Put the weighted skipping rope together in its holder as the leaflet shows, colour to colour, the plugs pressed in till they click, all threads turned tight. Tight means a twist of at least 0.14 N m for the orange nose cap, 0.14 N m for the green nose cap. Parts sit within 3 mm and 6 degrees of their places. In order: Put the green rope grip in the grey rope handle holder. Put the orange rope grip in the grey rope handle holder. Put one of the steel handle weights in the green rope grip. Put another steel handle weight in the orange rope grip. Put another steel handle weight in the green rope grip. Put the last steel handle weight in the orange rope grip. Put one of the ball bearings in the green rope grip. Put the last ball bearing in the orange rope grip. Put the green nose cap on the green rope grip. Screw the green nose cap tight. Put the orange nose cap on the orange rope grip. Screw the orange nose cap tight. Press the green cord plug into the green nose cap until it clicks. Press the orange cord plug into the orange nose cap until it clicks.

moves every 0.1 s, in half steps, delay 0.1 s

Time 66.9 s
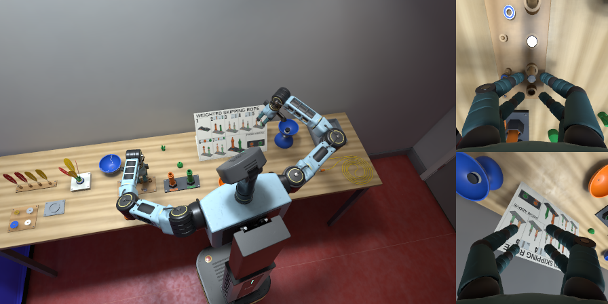C558 R564809494481597519431500428042t519471631i519529631m481529631r481471631e630772434 L400876439500600500480500598023t519520631i519480631m481480631r481520631e413802366

hold
L501500498t500495500i500504500m500505500r500495500
L501502498
Lt500495500i500504500m500505500r500495500
Lt500495500i500504500m500505500r500495500
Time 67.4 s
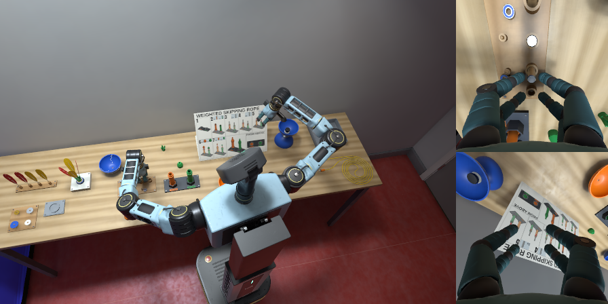C558 R564809494481597519431500428042t519471631i519529631m481529631r481471631e630772434 L400876439500600500480500598018t519516631i519483631m481483631r481517631e413802366

Lt500495500i500504500m500505500r500495500
Lt500495500i500504500m500505500r500495500
Lt500500499i500499500m500505500r500495500
Lt500500499m500505500r500495500
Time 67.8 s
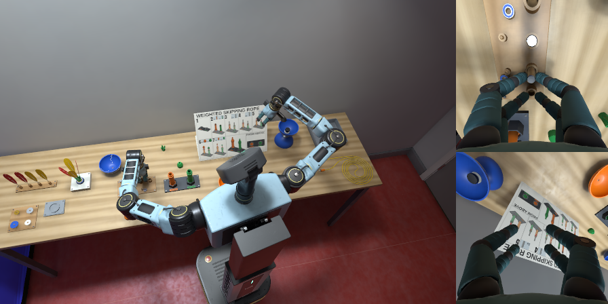C558 R564809494481597519431500428042t519471631i519529631m481529631r481471631e630772434 L400876439500600500481500598011t519512632i519485631m481488631r481512631e413803366

Lm500505500r500495500
Lm500505500r500495500
Lt500493497i500512496m500509495r500491495
Lt500487494i500522490m500518489r500481489
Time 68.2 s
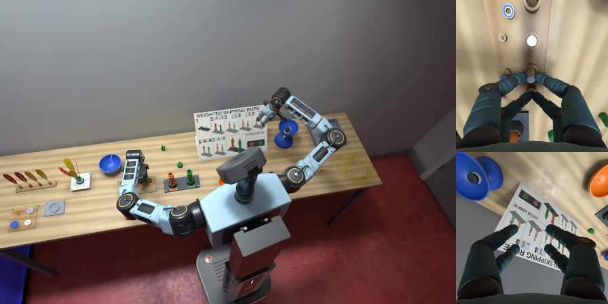C558 R564809494481597519431500428042t519471631i519529631m481529631r481471631e630772434 L400876439500600500481500598012t519512631i519484631m481493631r481507631e413803366

Lt500482491i500529485m500525483r500474483
Lr500476484
Li500526486
hold
L501494498
L501472498
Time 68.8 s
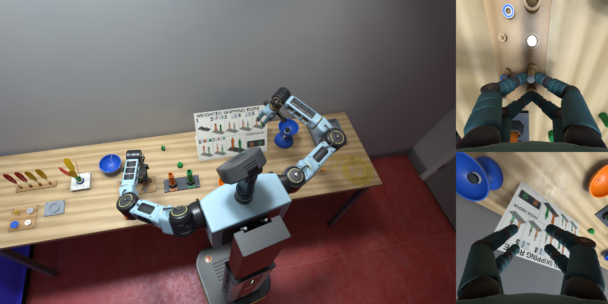C558 R564809494481597519431500428042t519471631i519529631m481529631r481471631e630772434 L400877439500600500481500598007t519510630i519487630m481495630r481505630e413803366

L503444497500502500500
L523414493501514498500
L549396489500532500500
L580392484500556500500
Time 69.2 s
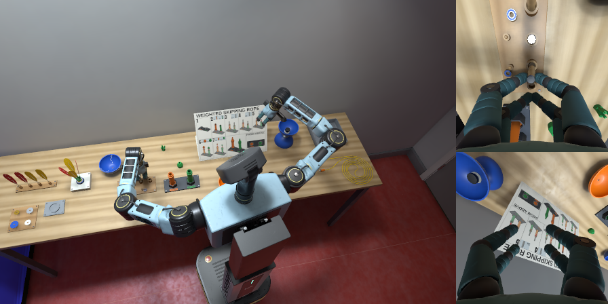C558 R564809494481597519431500428042t519471631i519529631m481529631r481471631e630772434 L401868439500600500483500599007t519510630i519487630m481495630r481505630e412800364

L607398478500574500500
L623404475498586499500
L631408474498594499500
L632412474498596499500
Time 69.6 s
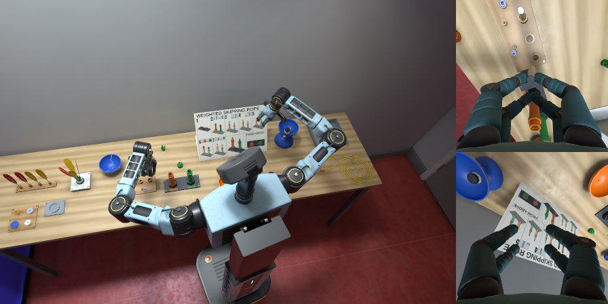C558 R564809494481597519431500428042t519471631i519529631m481529631r481471631e630772434 L416853436500600501520499598007t519510630i519487630m481495630r481505630e408796360

L631416474498594499500
L619434475498584499500
L602458478498572499500
L571492484499550497500
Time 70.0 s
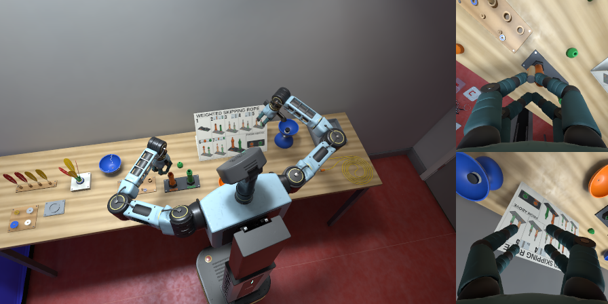C558 R564809494481597518431500428042t519471631i519529631m481529631r481471631e630772434 L437841432499600500566500575007t519510630i519487630m481495630r481505630e408792362

L542518490499530497500
L518524495
L506518496
hold
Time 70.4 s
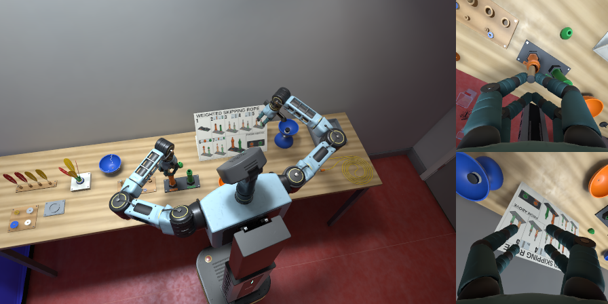C558 R564809494481597519431500428042t519471631i519529631m481529631r481471631e630772434 L442843431500600500575500566007t519510630i519487630m481495630r481505630e409793363

hold
hold
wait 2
L503500499499500502500
L507502499497500503500
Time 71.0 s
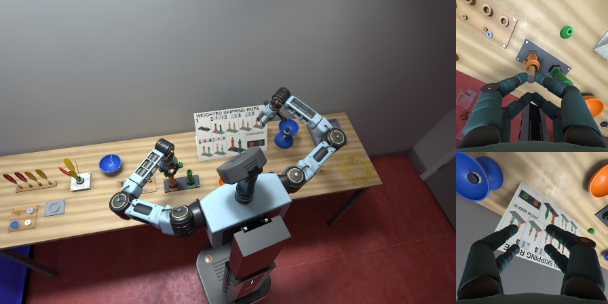C558 R564809494481597519431500428042t519471631i519529631m481529631r481471631e630772434 L443843431500600500575500566007t519510630i519487630m481495630r481505630e409794363

L510506498496500505500
L507508499
L505512498497500503500
L502514496
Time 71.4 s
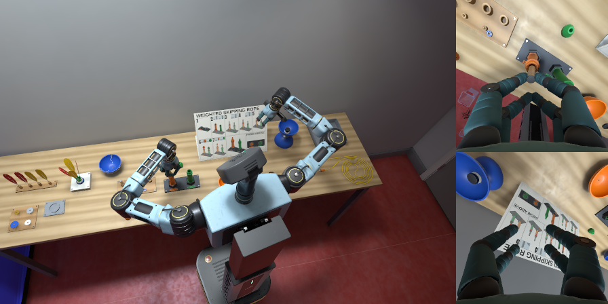C558 R564809494481597519431500428042t519471631i519529631m481529631r481471631e630772434 L444845431498600498575503566007t519510630i519487630m481495630r481505630e410795365

L502516496
L499516497
L501516498
L501514498
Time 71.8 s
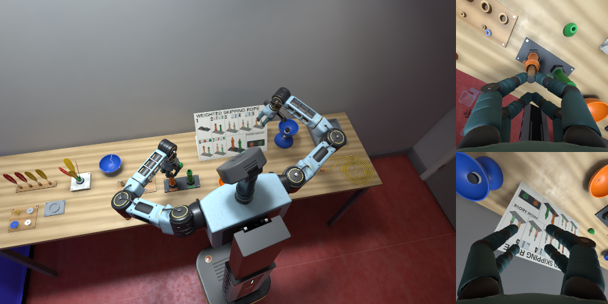C558 R564809494481597519431500428042t519471631i519529631m481529631r481471631e630772434 L444847431498600497575504566007t519510630i519487630m481495630r481505630e410795365

L501514498
L499514497
L499516497
L499516497
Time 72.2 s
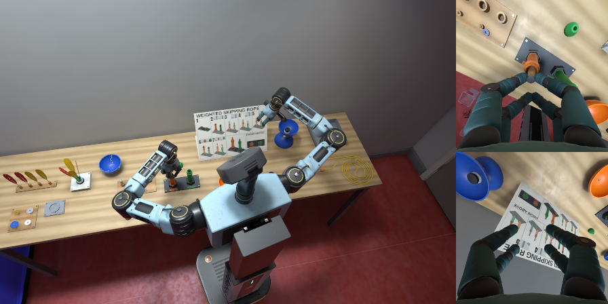C558 R564809494481596519431500428042t519471631i519529631m481529631r481471631e630772434 L444849431498600497575503566007t519510630i519487630m481495630r481505630e410796365

L499516497
L501512498
hold
hold
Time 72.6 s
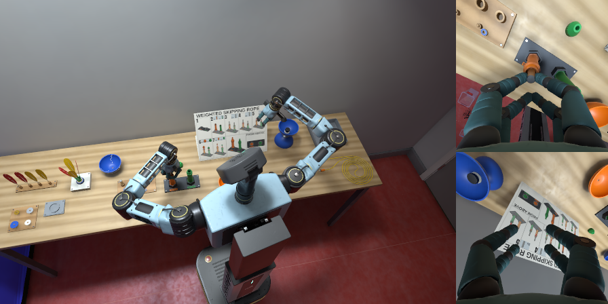C558 R564809494481597519431500428042t519471631i519529631m481529631r481471631e630772434 L444852431498600497575504566007t519510630i519487630m481495630r481505630e411797364

hold
Lt500484493m500523486r500477486
Lt500492497i500513495m500511494r500488494
Lt500501500i500499500m500499500r500501500
Lt500502500i500498500m500498500r500502500
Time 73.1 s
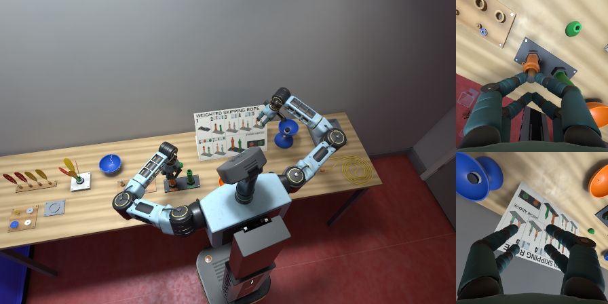C558 R564809494481597519431500428042t519471631i519529631m481529631r481471631e630772434 L444852431498600497575503566008t519510630i519487631m481494630r481505630e411797365

Lt500504500i500496500m500496500r500504500
Lt500508500i500492500m500489500r500511500
Lt500508501i500493500m500489501r500511501
Lt500505501i500497500m500490501r500510501
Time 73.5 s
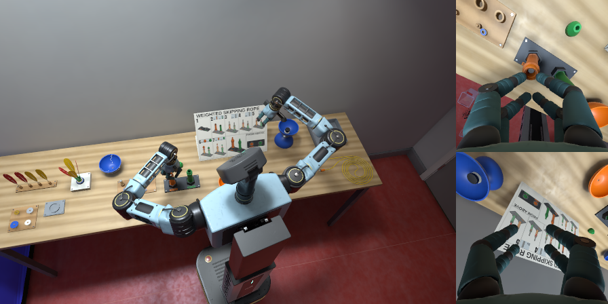C558 R564809494481596519431500428042t519471631i519529631m481529631r481471631e630772434 L444852431498600497575503566016t519515630i519483631m481490630r481510630e411797365

L499500497
hold
Li500501500
hold
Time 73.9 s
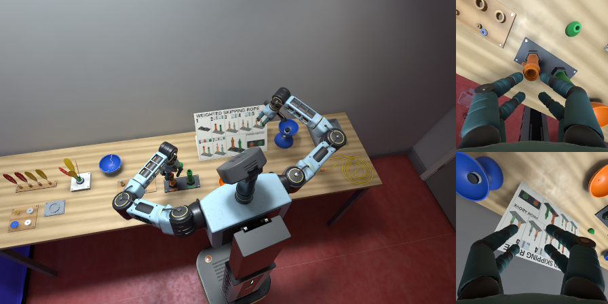C558 R564809494481597519431500428042t519471631i519529631m481529631r481471631e630772434 L444852431498600497575503566025t519520631i519479631m481481631r481519631e411797364

hold
hold
L492480499500498500500
L478464499
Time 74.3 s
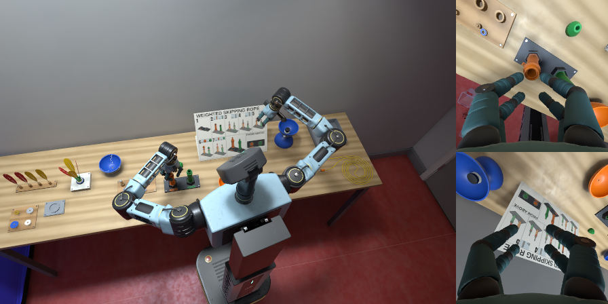C558 R564809494481596519431500428042t519471631i519529631m481529631r481471631e630772434 L444852431498600497575504566024t519520631i519480631m481480631r481519631e411797364

L445470499503492499500
L410490499503488499500
L382512499503484499500
L367526499503482499500
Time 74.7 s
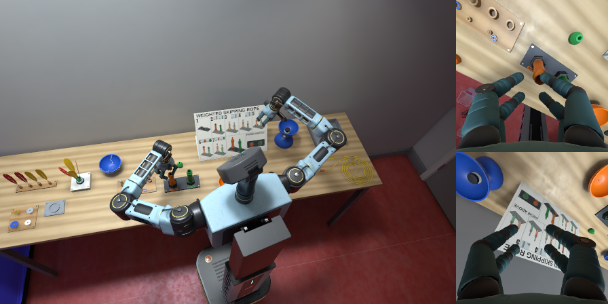C558 R564809494481596519431500428042t519471631i519529631m481529631r481471631e630772434 L436848432499600498572503569024t519520631i519480631m481480631r481519631e409795362

L362532499503482499500
L359534500502482501500
L359534500502482501500
L359536500502482501500
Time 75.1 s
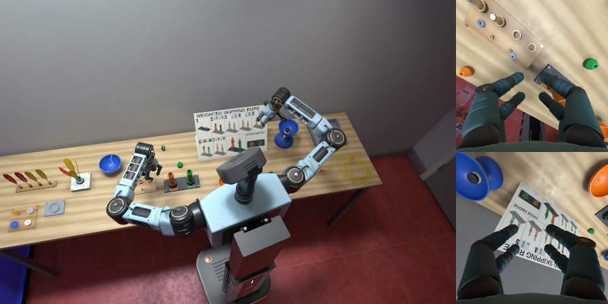C558 R564809494481596519431500428042t519471631i519529631m481529631r481471631e630772434 L412854432500600498565501576024t519520631i519480631m481480631r481519631e407794357

L364536500504482502500
L371540499504484502500
L393550498504486502500
L419558499
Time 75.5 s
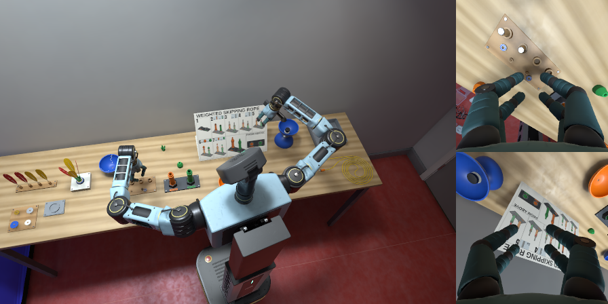C558 R564809494481596519431501428042t519471631i519529631m481529631r481471631e630772434 L394859433501600499558500581024t519520631i519480631m481480631r481519631e408794358

L452560498501494503500
L477552498
L492536499
hold
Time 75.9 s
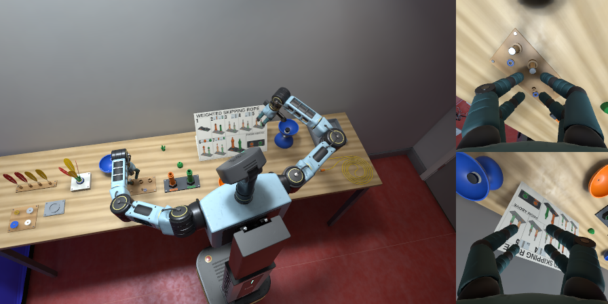C558 R564809494482597519431501428042t519471631i519529631m481529631r481471631e630772434 L386868433500600499556500583024t519520631i519480631m481480631r481519631e409797361

hold
hold
hold
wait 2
L503514497
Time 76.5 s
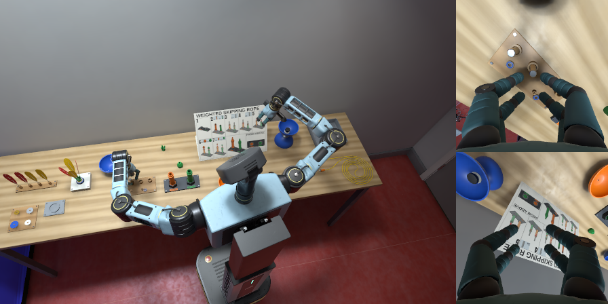C558 R564809494481597519431501428042t519471631i519529631m481529631r481471631e630772434 L386869433500600500556500583024t519520631i519480631m481480631r481519631e410798362

L505530498501500498500
L507540499
L505538498
L503524499
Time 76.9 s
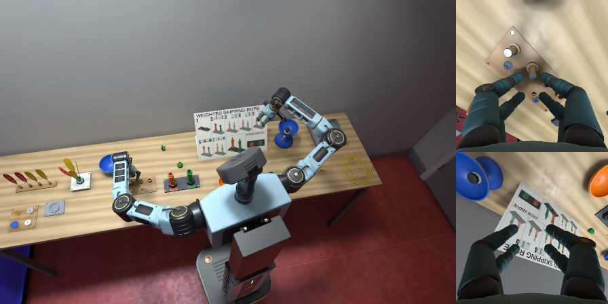C558 R564809494481597519431501428042t519471631i519529631m481529631r481471631e630772434 L387874433501600500556500583024t519520631i519480631m481480631r481519631e411800363

L503512499502500501500
L501504498
hold
hold
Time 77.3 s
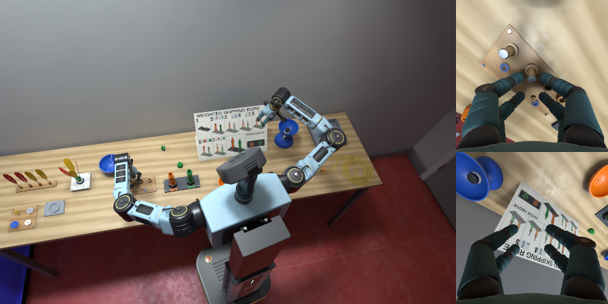C558 R564809494481597519431501428042t519471631i519529631m481529631r481471631e630772434 L387876433500600500556500583024t519520631i519480631m481480631r481519631e411800363

Lt500495500i500504500m500505500r500495500
L501500498
Lt500495500i500505500m500505500r500495500
Lt500495500i500505500m500505500r500495500
Lt500495500i500504500m500505500r500495500
